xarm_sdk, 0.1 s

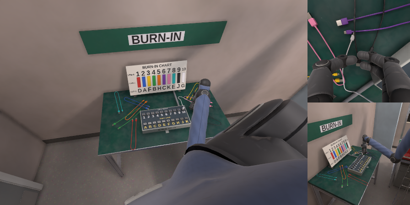R 504 -735 30, 2 3 -100, -24 97 2, 3, tips 0 -16 160, 15 5 160, -15 14 161. Base. Head -35 50. Camera 117 -52 951, 52 -36 -77, -57 -82 0
arm.set_servo_cartesian([504.0, -734.8, 30.4, 178.8, 1.5, -166.1])
arm.set_gripper_position(16)
arm.move_thumb(0.0, -15.8, 159.6)
arm.move_index(15.2, 5.2, 160.2)
arm.move_middle(-15.2, 13.8, 161.2)
base.move(0.0, 0.0, 0.0)
head.move(-34.9, 50.1)

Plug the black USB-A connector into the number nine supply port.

arm.set_servo_cartesian([511.1, -734.8, 21.4, 178.8, 1.5, -166.1])
arm.set_gripper_position(0)
arm.move_thumb(0.0, -7.7, 154.9)
arm.move_index(15.2, 0.4, 157.0)
arm.move_middle(-15.2, 6.1, 157.3)
head.move(-34.8, 50.0)
